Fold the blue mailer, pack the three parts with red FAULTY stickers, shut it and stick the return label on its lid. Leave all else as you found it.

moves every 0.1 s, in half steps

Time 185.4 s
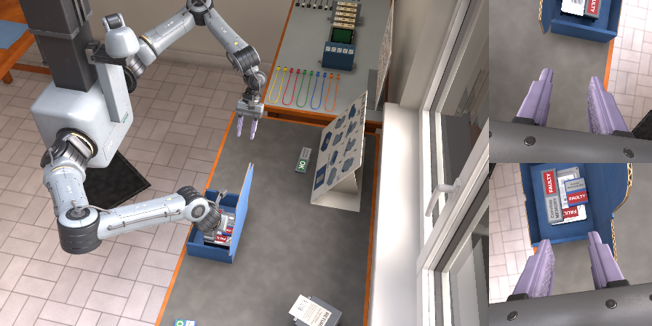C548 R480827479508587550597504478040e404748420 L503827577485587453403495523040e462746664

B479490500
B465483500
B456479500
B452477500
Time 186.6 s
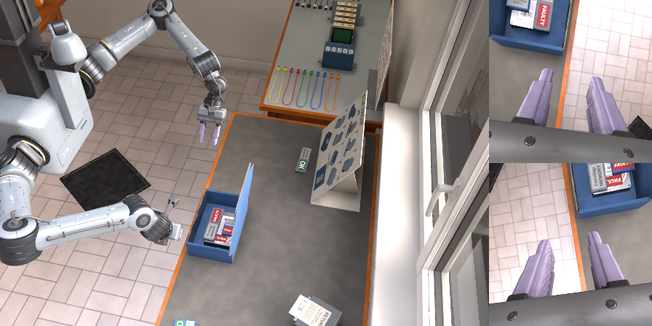C548 R445827471507587549597504478040e369748412 L468827569485586452403496523040e427746656

hold
hold
R507502498 L510500498
R540510487 L543510487
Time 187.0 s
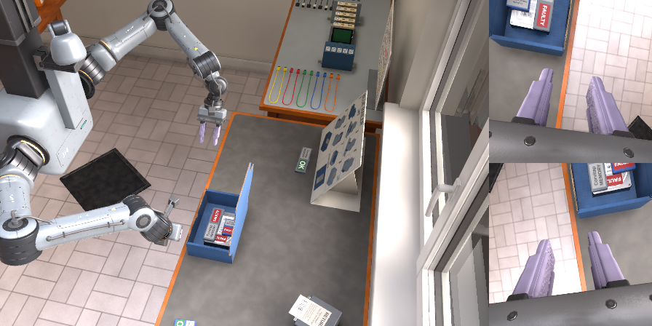C548 R446827471507587550597504478040e369748412 L470827569485586452403496523040e427746656

R578518477500502500500 L582518475500502500500
R600520473 L601520471
R602520474 L603522472
R597524476 L597524476
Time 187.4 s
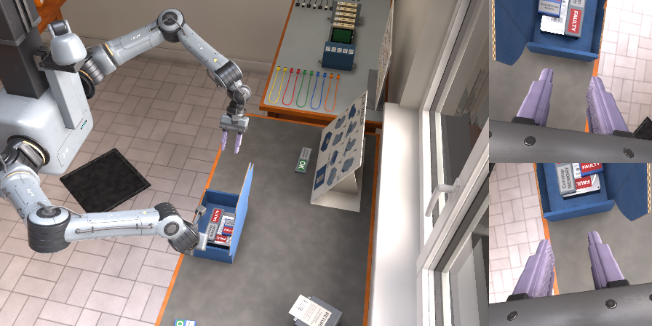C548 R467832465507586550597505477040e385749421 L491832563484586452403495524040e438748639

R597524476 L598524478
R600524475 L602524477
R593522477 L595522476
R557514486 L557514486
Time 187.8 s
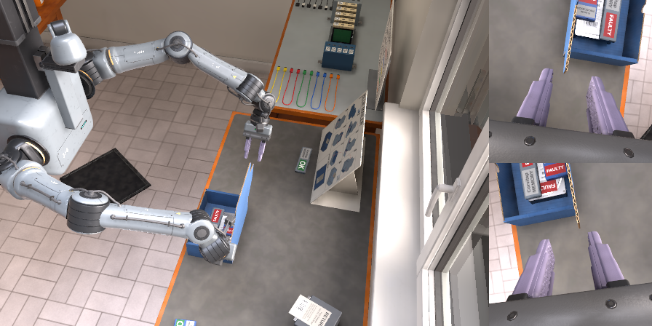C548 R488836460507586550597505478040e403755438 L511836558484586452403495524040e446755616

hold
R500502500 L499502502
hold
L503498500
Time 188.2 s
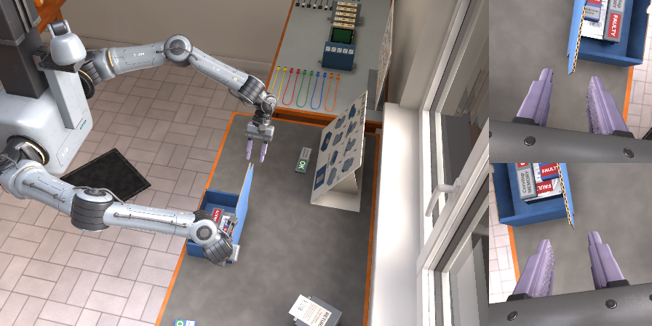C548 R488836460508587549597504477040e405756441 L512837558484586452403496524040e446756613

hold
hold
R501526517500500500485 L494526489500500500485
R505552534 L489552480
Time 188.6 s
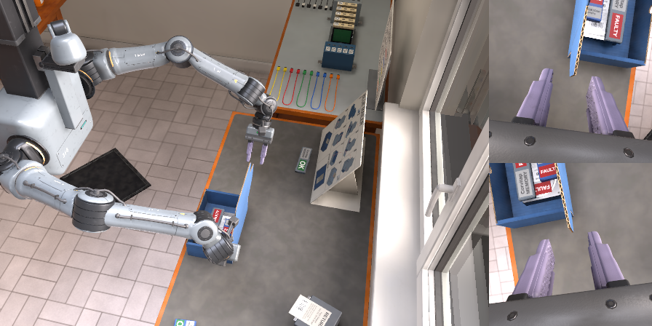C548 R489840462508587549597504477040e405757441 L511840556484586452403496524040e446757613

R503564542 L486562477
R504556538500502500500 L489556480
R503534521 L495534485500500500500
R502510504500500500500
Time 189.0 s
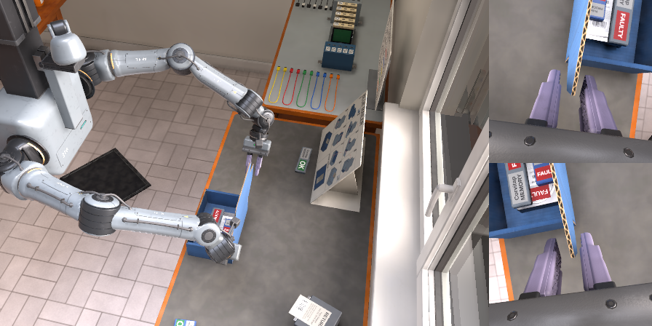C548 R489850469508587549597505476025e407764443 L509850552484586452403495524025e447764611

L501500498
R502500501500500500475 L500500500500500500475
L499500502
hold
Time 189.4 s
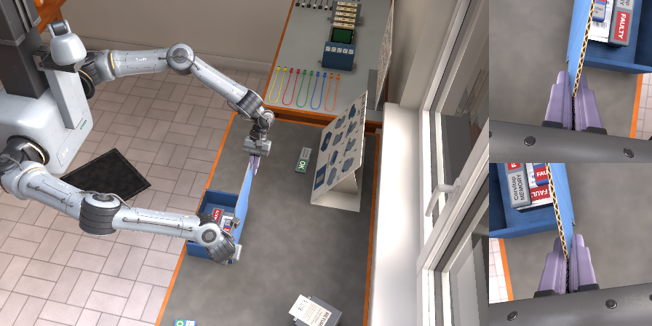C548 R490850469508587549597505477007e408764443 L509850552484586452403495524006e447764611

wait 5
L502500501
hold
hold
R489500504499522502500 L489500504502476501500
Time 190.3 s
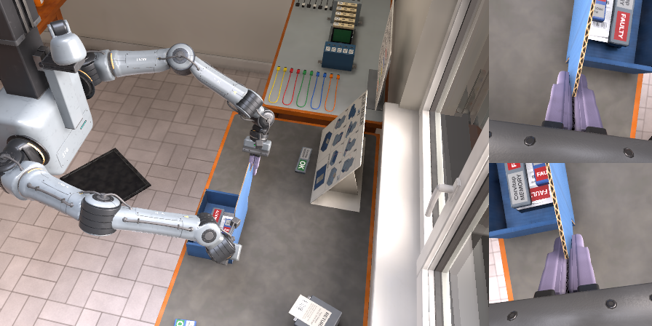C548 R490850469508587549597505477006e408764443 L509850552484586452403495524006e447764611

R478500507499546502500 L478500505503454500500
R471500512497554500500 L470500504501446498500
R474500515498552499500 L469500500501446498500
R479498519499552502500 L473498495502448501500
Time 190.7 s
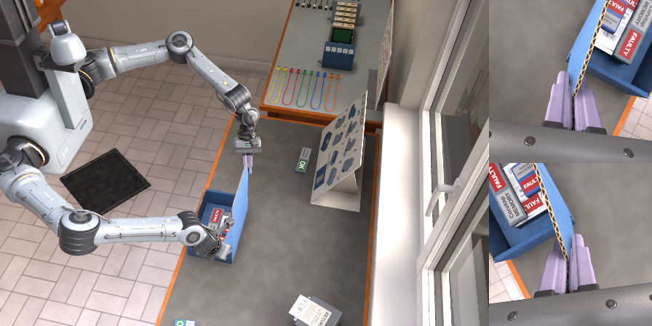C548 R485850470525588541582504443007e396765428 L504850553503587452401496486006e444764630

R480498523499552502500 L474498491502448501500
R483498525498552499500 L475498486501446498500
R485498527498554499500e489498491 L475498483501446498500e495498512
R488498526498554499500 L476498482501448498500
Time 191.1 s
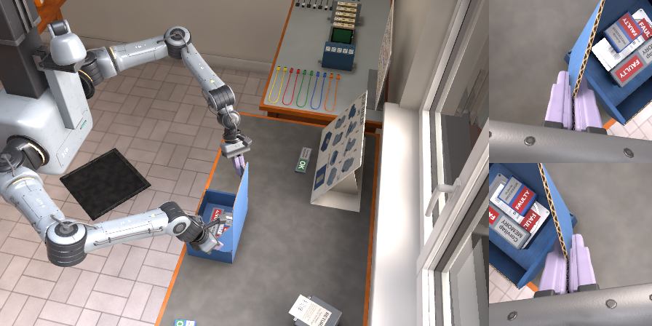C548 R480850475539588527552503414007e390766422 L498850551522588458415497448006e441765638

R489500528497552497500 L477500480501448496500
R488504529497552492500 L476502479499446492500
R487506531498552487500 L474506478498446487500
R485510532499552483500 L473510477493448484500
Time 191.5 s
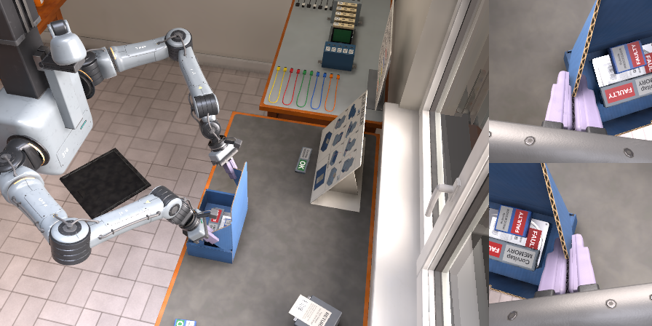C548 R477850480551586507514500401007e393767424 L493850548543586471443501418006e443766635

R485514532497554479500 L473514477491448479500
R485520532498554475500 L473518477488446477500
R487524531500550469500 L474524478487448473500e518532415
R485528524500536466500 L476526482486464470500
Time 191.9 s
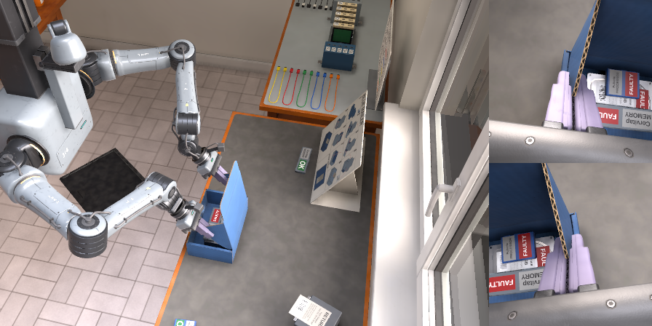C548 R474853487566573484474501403007e401773434 L487853543566573485479499402006e446771623

R484530515496520465500e527536542 L479530490488480468500
R484534513493508465500 L481534497490492465500
R484536510490502462500 L483536501493498462500
R485540503487496463500 L483540504494504461500
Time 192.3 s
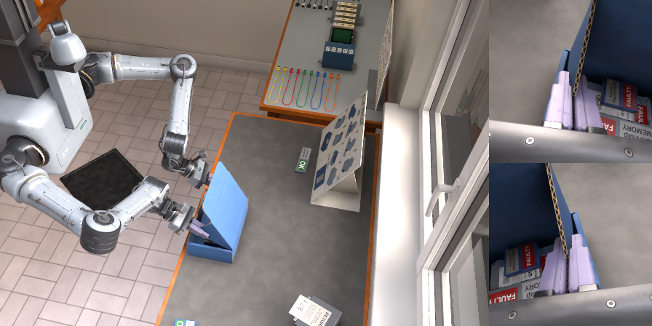C548 R470859490582551474467506406007e406781440 L483859542585551486487494401006e447780615

R484540497483490464500 L488540508497510461500
R491534492482488469500 L497534510502512464500
R495526493484490476500 L501526508502510470500
R498516496490494487500 L502516504502506483500
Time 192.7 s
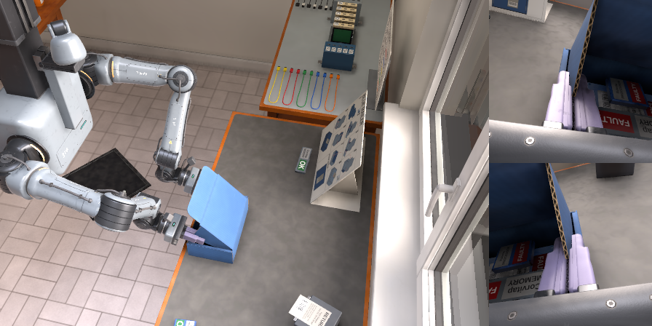C548 R468866489594526476475502403006e414778456 L481866544594526479479497402006e447777598

hold
hold
L501502498
L501502498502500501529
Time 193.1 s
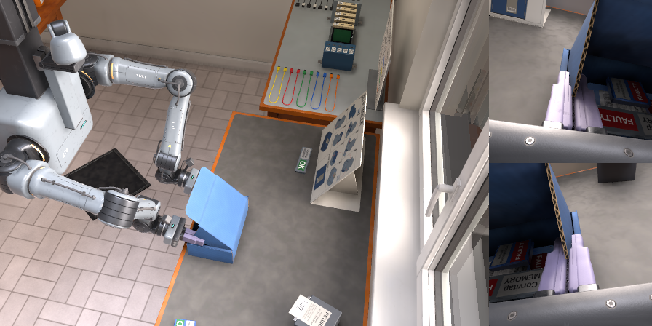C548 R467867489594524477476501403006e414778458 L481866544595523478478498403006e447778596

hold
hold
hold
hold
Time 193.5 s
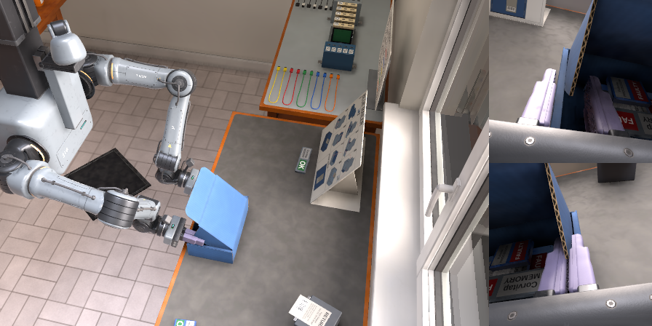C548 R467867489594524477476501403006e414778457 L481867544595524478478498403035e447778596

hold
L496500502502500504500
L472496508506508524500
L450490515508514546515
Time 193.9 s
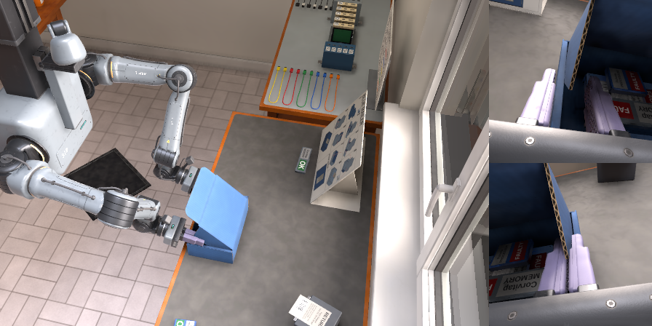C548 R467867489594524477476501403006e414778458 L476866545590536475474498403035e447774597

L454484526500508555500e496384544
L467480529489500556500e491404593
L481474531476490553500e484444642
L490468531467484554500e473486669
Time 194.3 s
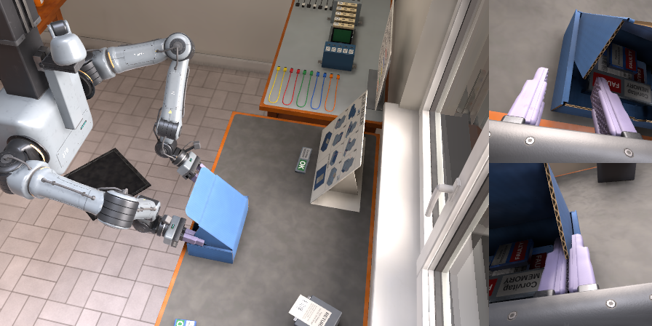C548 R467867489594524477476501403006e414778457 L470861551570565471482477405050e446755616

L494464529464482551500e458514675
L496464529464482551500e445534662
L496464529464480551500e441538634
L498462527467478551500e443536604
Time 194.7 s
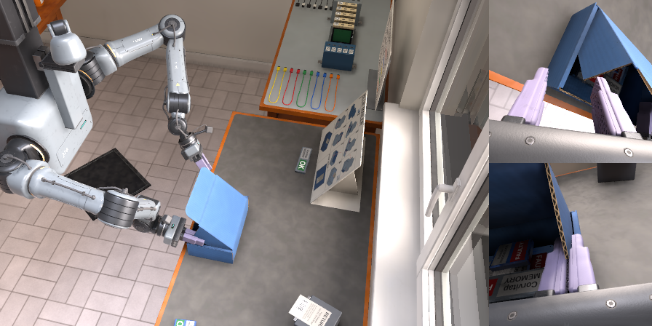C548 R467867489594524477476501403006e414778457 L469853557547579460510450414050e435760650

L500458521474476549500e459516563
L505454515479472546540e477490530
L510450503486466544500e497470497
L514444496495462543500
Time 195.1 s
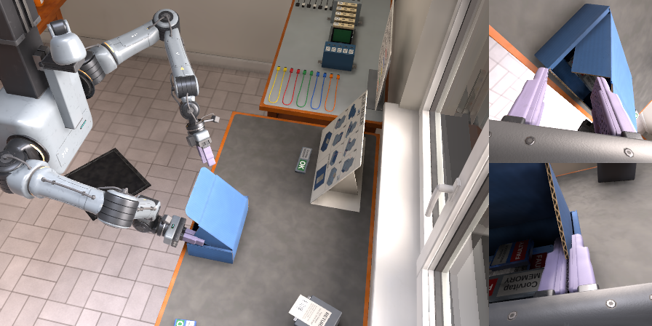C548 R467867489594524477476501403006e415778458 L470843560528586457547448428054e429760658

L517440486504460541500
L520438477511458539500
L522438469516456537500
L523440461520454535500
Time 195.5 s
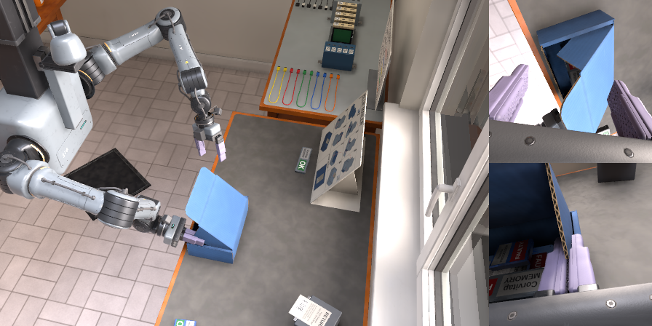C548 R467867489594524477476501403006e414778457 L474829555513595471580472446090e436750644

L517450449522458532500
L509466434522464527500
L504488416520470520500e517466354
L500504402520476514500e505470341
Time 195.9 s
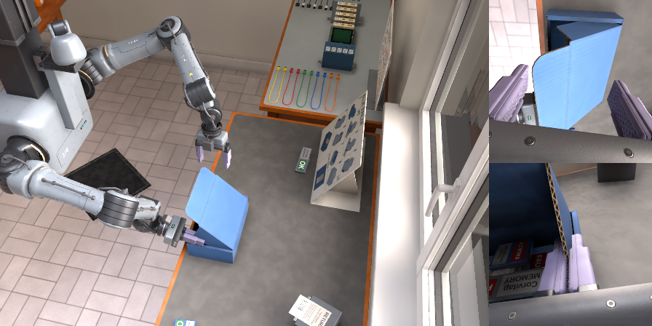C548 R467867489594524477476501403006e414778457 L476824539500599488594496467090e442741616

L495516393521480510500e490480331
L492526393519484508500e480502333
L496534422513490503500
L498540456507494501500
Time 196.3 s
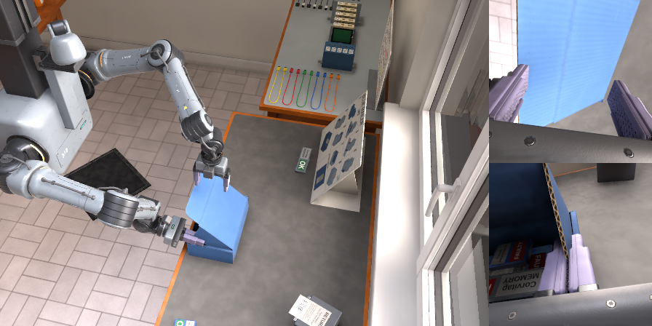C548 R467867488594524477476501403007e415778458 L474830519495600500597505478090e439741582

L500528484
hold
L502500501500500500500
hold
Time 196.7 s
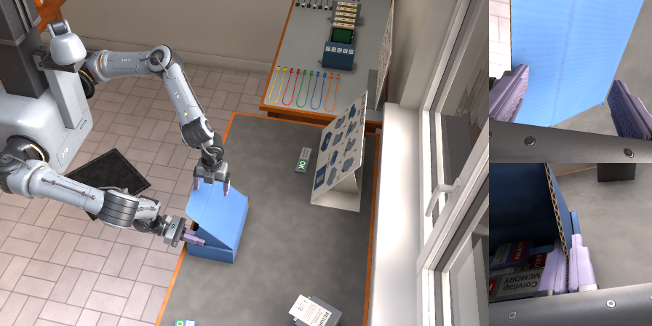C548 R467867489594524477476501403006e414778458 L474832518495600501598505479090e439744579

hold
L497510500500502500500
L492522501
L487524502500502500500
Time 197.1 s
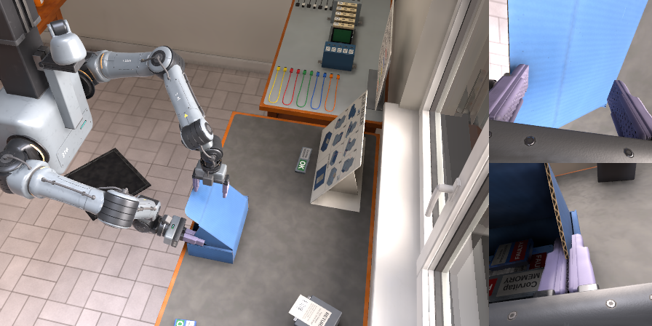C548 R467867489594524477476501403006e414778458 L473835518495600501597505478090e439745579

L487522502
L489526504
L489530504
L492534503
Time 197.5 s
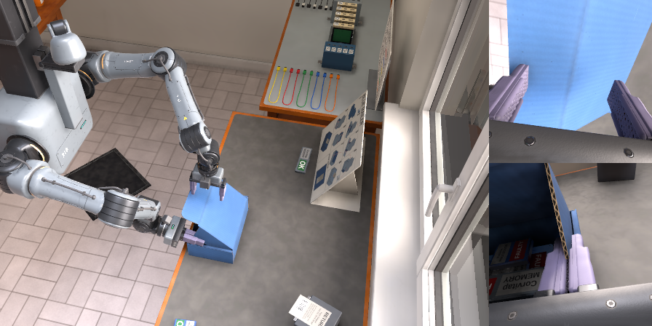C548 R467867489594524477476501403006e415778458 L470840519494600501597506477090e440747580

L493536502
L496534502
L502532501500500497492
L506532500
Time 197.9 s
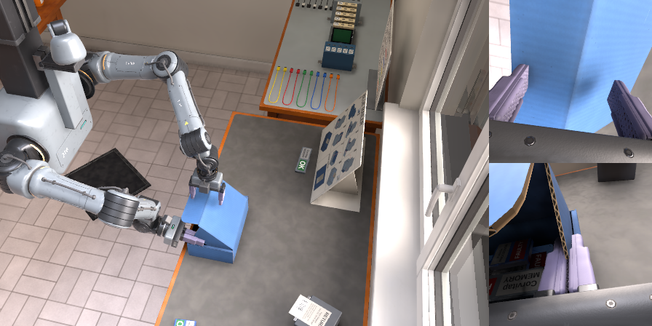C548 R468867489594524477476501403006e415778458 L470846519494600501597506478090e441751581

L508530499500500497482
L507526498500500494500
L507522498498500490482
L506518500496500486500
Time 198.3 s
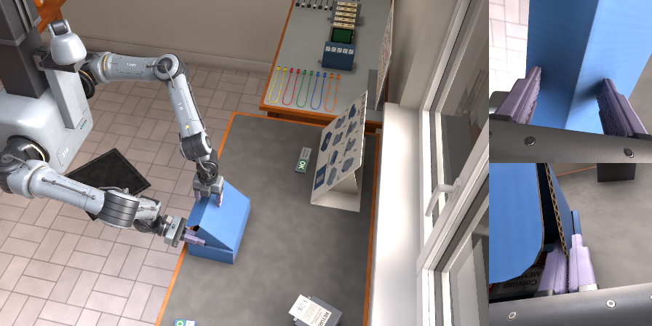C548 R468867489594524477476501403006e415778458 L471850519499600501597501477064e442754581

L503520500494500482491e504494520
R499498502500500500500 L506520500495500478500e504498517
L506518500494500476500e506502518
L506516500493500478497e504498517
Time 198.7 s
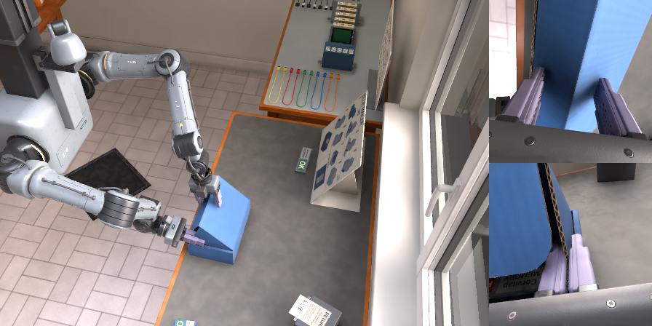C548 R468867489594524477476501403006e414778458 L473852518517599496596483478055e443752585

L506514500496500480500e502500510
L503512500498500490500
hold
L503508500500500500500
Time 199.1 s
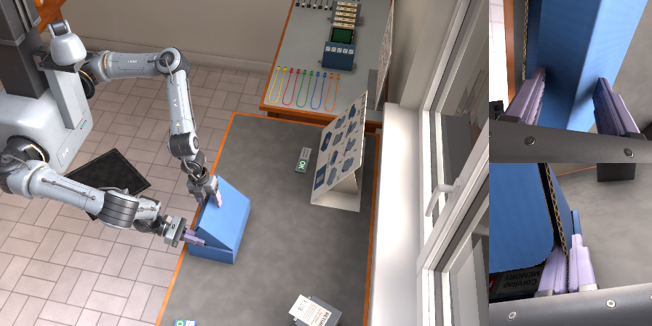C548 R468867489594524477476501403006e414778457 L473852518523597494595476478055e443752586

hold
hold
R499498502500500500516
hold
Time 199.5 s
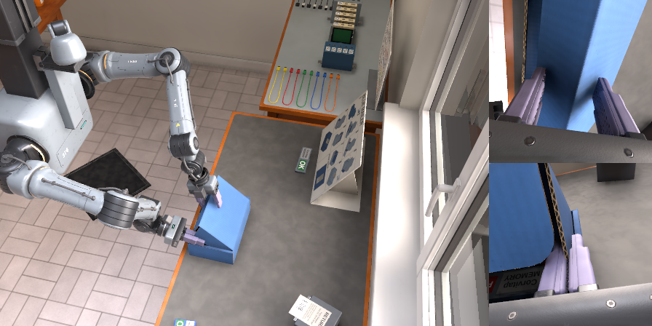C548 R468867489594525477476501403006e414778457 L473853518523597495594476478055e443752586

hold
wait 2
L502504501
hold
hold
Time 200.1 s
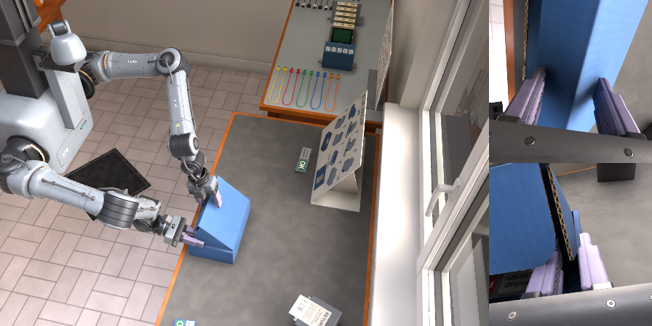C548 R468867489594524477476501403022e414778457 L473853518523597495594476478055e443752586

R494500500500498503500
R471496506504490520500
R445492508509486539500
R445484490516492543500e473404442
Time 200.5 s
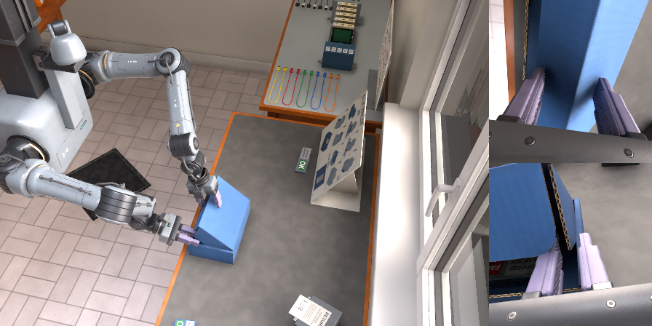C548 R461866490591539483482501402022e414769456 L473853518523597494594476477055e443752586

R458480475523500538500e445420405
R467474461528506535500e420446381 L502508501500498497500
R472466447532512536500e396468366 L498514506499498492500
R481460433535520533507e379494367 L493522508499498483500
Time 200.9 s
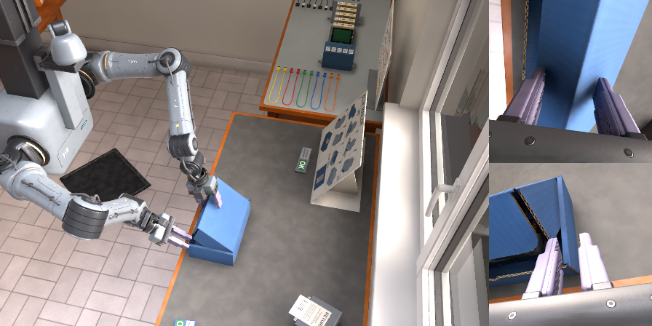C548 R454860482576565491475515404022e398757431 L473854518526596494594473478055e443752587

R499458431535526527500e387512395 L488530505495500475500
R517460425530532520500e408526426 L486534504492500472500
R535460417527540515500e440520456 L489534504492500472500
R544460412523546510500 L492530503492500475500
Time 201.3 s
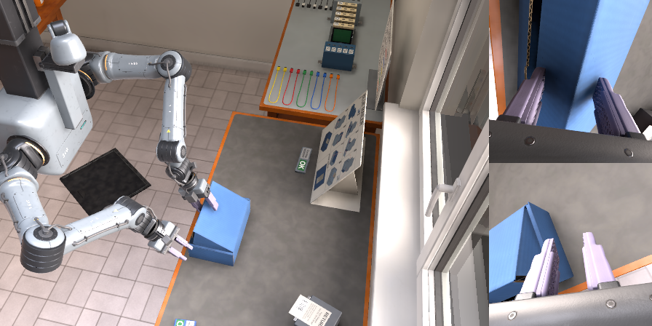C548 R457851465562578491450531419030e378761414 L470860519545589489586454480055e444755586

R550458411523548507500 L493526502494500476500
R540468435517536504500 L493520502498500490509
R519484469507516504500 L492512503504502511500
L489502504508504528522
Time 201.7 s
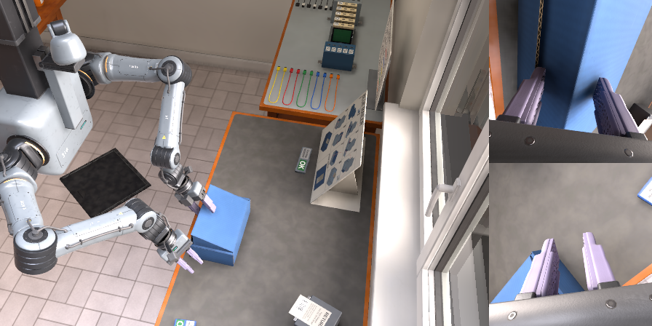C548 R464845451556582486430537439030e376759413 L468864519550586487583448480055e444758585

L482500506510502540500
R500502500498500499500 L476504506510500543535e502500507
R498502499 L478506505512500542500e500504497
L480512504510500538513e499512492
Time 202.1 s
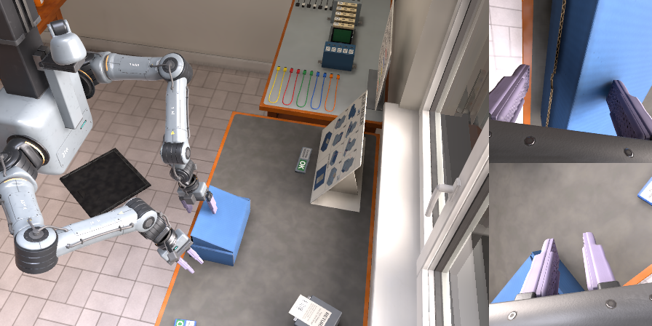C548 R464845452556582486430537438030e376759413 L464865520522597495594477476090e444758587

L485520503506500529500
L487526502506500521500
L490530502505500515500
L493528502502500510500
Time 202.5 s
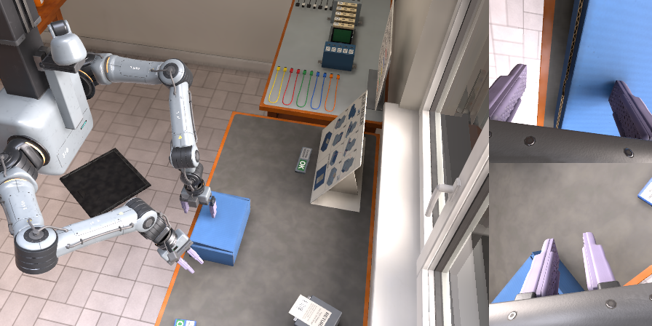C548 R465845452556582486431537438030e376759413 L462869521506600499597494475094e444762584

L494524500
L496516502
hold
hold
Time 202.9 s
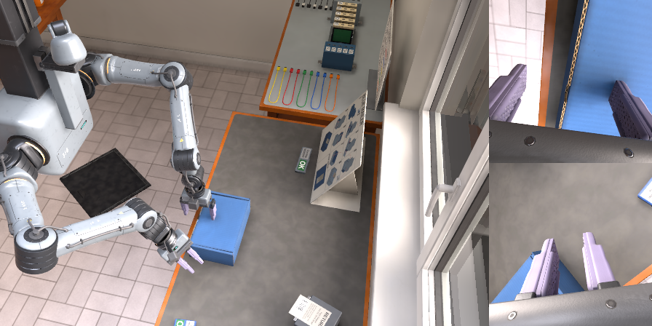C548 R465845452556582486431537438030e376759413 L462872521505600499597495475094e444764584

R532502488510522488494 L499494502
R563504475519542474500e523520510 L499480502
R574504472523548470500e526522512 L500468500
R577502471525550468500e528524516 L503466500
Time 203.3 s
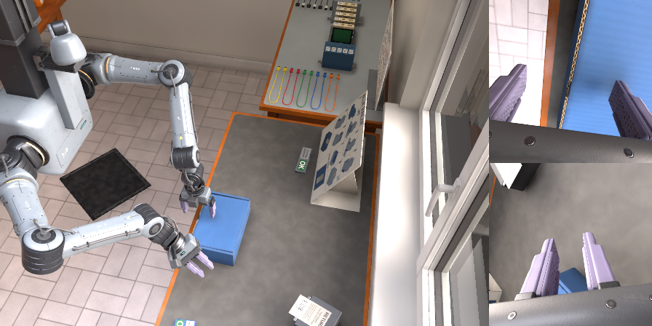C548 R475846447563575480425554462030e380762415 L461868521504600499597496475094e444761585

R576502470523550467500 L500468500
R573502470522550469500 L499468502
R573502470522550469500 L502468501
R573504470522550469500 L500468500
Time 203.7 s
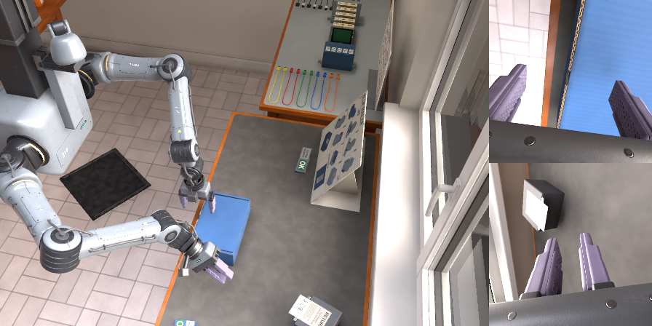C548 R492846441569564467433574501024e388770420 L461861521504600499597496476094e444757586

R573504470525550468500 L500472500
R566504472523546470500e543534545 L500480500
R540502481513528482500 L500490500
R514500493504510493500
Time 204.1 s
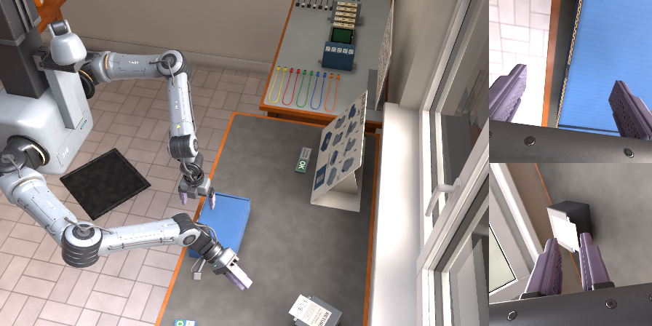C548 R505847435569556454453583531024e396777428 L461857521504600499597496475094e444754587

hold
hold
hold
hold
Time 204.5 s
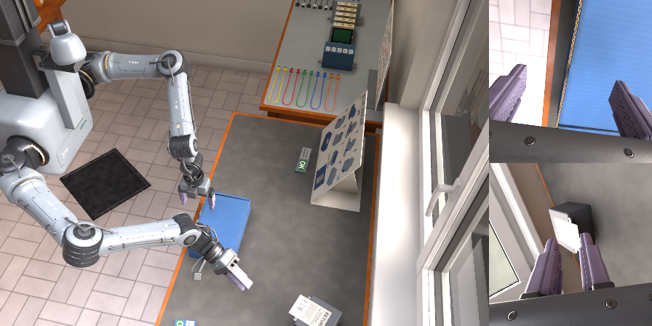C548 R505847435569556454454583531024e397777428 L461857521504600499597496475094e444754587

R502498501
R503498500
hold
R502500501
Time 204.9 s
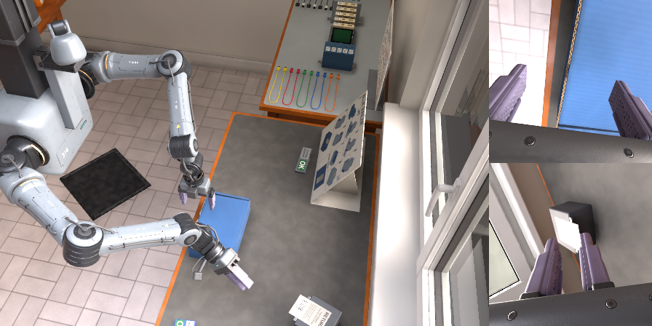C548 R505847435569556454454583531024e397777428 L461857521504600499597496475094e444754587

hold
hold
B504501500
B516504500
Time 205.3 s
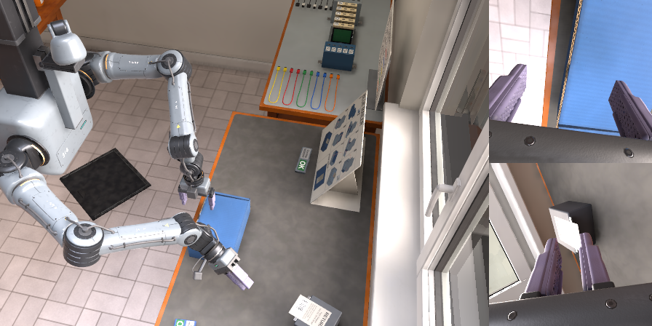C548 R505847435569556454454583531024e397777429 L461857521504600499597496475094e444754587

B531508500
B543511500
B550512501
B551512501
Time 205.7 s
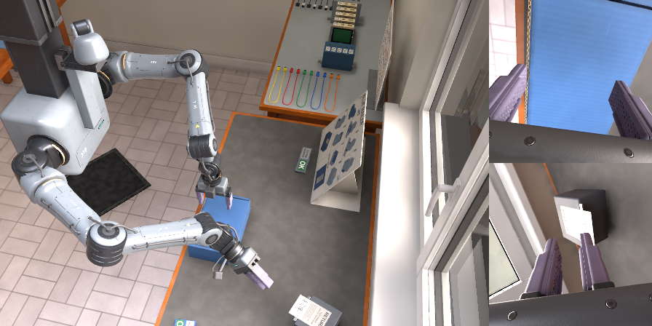C548 R524847436569556454454583531024e415777429 L480856522504600499597496476094e462754587

B544510500
B532508500
B516504500
hold
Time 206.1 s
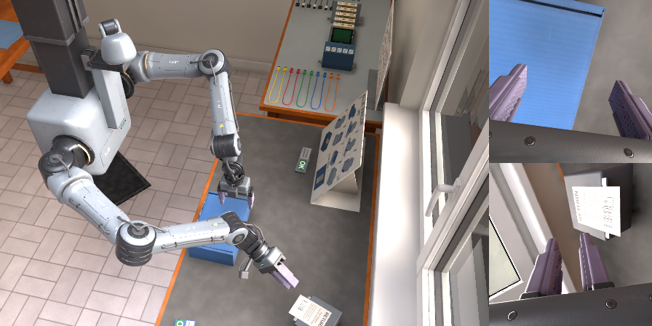C548 R540847436569555454454583531024e431777429 L496856522504600499597496476094e477754588

hold
hold
hold
hold
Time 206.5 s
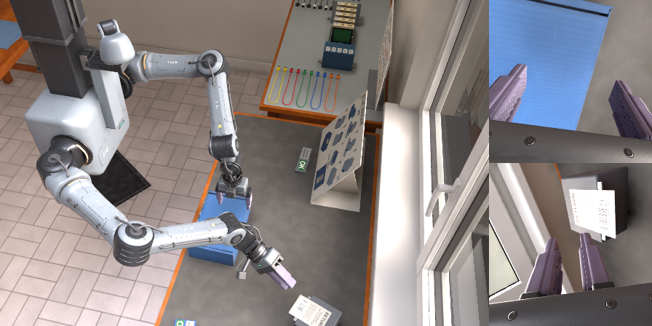C548 R538847436569556454454583531024e430777429 L494857522504600499597496476094e477754587

hold
hold
hold
R500506500497500497500
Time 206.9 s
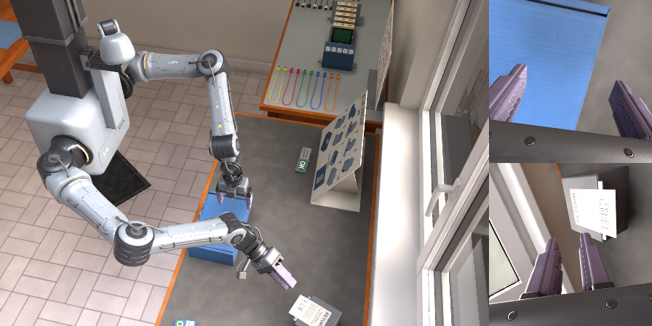C548 R538847436569556454454583531024e430777429 L494857522504600499597496476094e477754587

R497538503489498482500
R493574505478498468500
R489588504476500464500e529538540
R496576502479498466500
